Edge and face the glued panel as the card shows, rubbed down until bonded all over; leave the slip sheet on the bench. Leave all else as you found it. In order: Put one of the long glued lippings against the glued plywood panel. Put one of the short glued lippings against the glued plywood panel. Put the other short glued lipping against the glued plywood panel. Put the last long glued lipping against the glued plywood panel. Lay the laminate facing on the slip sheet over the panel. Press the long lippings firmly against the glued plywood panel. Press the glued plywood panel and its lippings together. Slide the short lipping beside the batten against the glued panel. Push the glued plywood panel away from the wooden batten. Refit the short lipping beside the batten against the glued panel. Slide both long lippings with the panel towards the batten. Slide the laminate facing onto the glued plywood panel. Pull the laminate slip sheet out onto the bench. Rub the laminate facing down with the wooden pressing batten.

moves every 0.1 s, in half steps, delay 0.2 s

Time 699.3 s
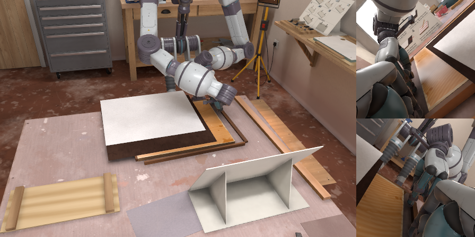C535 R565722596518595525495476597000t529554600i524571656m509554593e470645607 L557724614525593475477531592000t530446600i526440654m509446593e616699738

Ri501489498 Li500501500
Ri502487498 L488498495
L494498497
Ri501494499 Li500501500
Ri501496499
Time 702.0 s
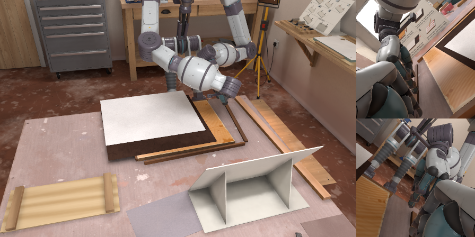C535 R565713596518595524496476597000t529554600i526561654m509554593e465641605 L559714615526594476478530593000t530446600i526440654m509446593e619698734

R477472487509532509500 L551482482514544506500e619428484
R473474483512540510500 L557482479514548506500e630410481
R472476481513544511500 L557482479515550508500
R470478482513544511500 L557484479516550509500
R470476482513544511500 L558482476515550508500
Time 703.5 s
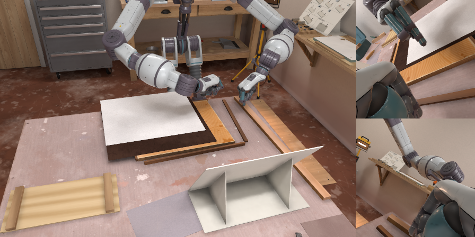C535 R551694587544582537574444538000t529554600i526561654m509554593e420648619 L590709578503600492588502547000t530446600i526440654m509446593e660651691

R500498500513522482500 L510508438502534495500
R498500501510514488500 L506506460502522495500
L505504484
R504500503501502497500 L503500496499504498500
hold
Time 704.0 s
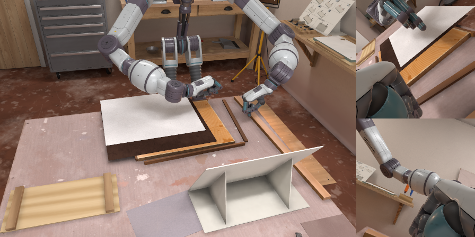C535 R551693586563568537569429514000t529554600i526561654m509554593e415656627 L593711562503600494599498516000t530446600i526440654m509446593e648650672

R501502502
hold
hold
L499500498
R500500500 L499502498
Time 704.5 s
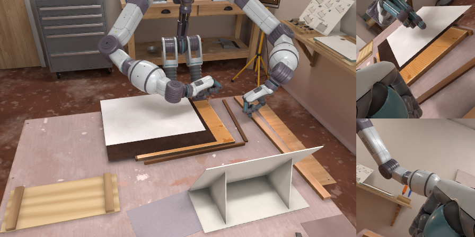C535 R552693586563568537569429513000t529554600i526561654m509554593e415656627 L593711562504600493599497515000t530446600i526440654m509446593e649650672

hold
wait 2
Li500499500
Lt500498507i499490503
Lt497510535i497474505
Lt494539552i496449503
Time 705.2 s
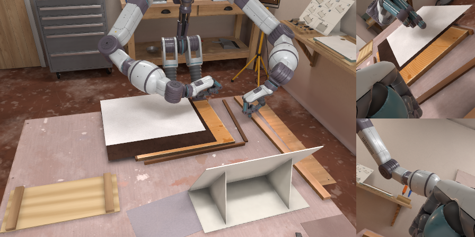C535 R552693586563568537569429514000t529554600i526561654m509554593e415656627 L593712561504600493599497515000t530446600i526440654m509446593e648650672

Lt493562543i497441497
Lt495555519
Lt498532502i500477495
Lt499514498
Lt500507498i500497499
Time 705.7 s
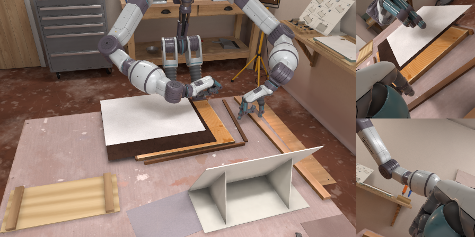C535 R552693586563568537569429514000t529554600i526561654m509554593e415656627 L593712561504600493599497515073t522504654i522375654m509446593e648650672

Lt500503499
Lt500501500
Rt500502507i498510503
Rt497490535i496532505
Rt494461552i496554502
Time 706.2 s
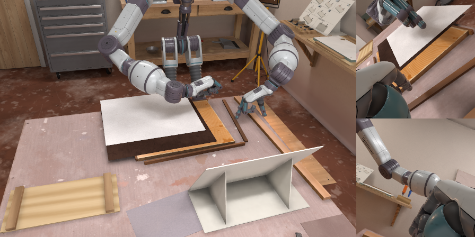C535 R552693586563568537569429514000t529554600i526561654m509554593e415656627 L593712561504600493599497515085t522513652i522370653m509446593e648650672

Rt493438543i497554498
Rt495445519
Rt498467501i500520495
Rt499486497
hold
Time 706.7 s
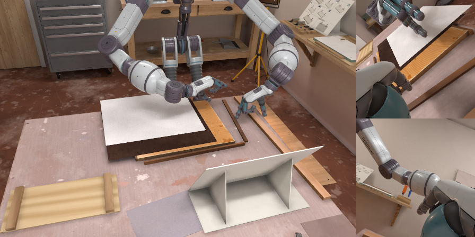C535 R552693586563568537569429514072t522496654i521622655m509554593e415656627 L593712561504600493599497515085t521514652i522370653m509446593e648650672

hold
Rt500498500
B507495500
B517487500
L497502495 B528479500
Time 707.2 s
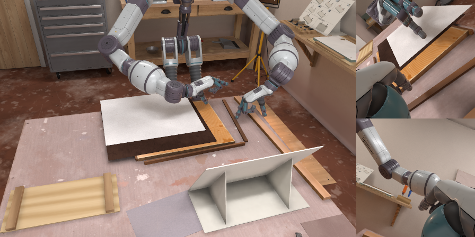C535 R552693586563568537569429514084t521486652i522627654m509554593e414656626 L593712561504600493599497515085t521514652i522370653m509446593e648650671

B536474500
R495506491 B539472500
B536473500
B528479501
B517487501
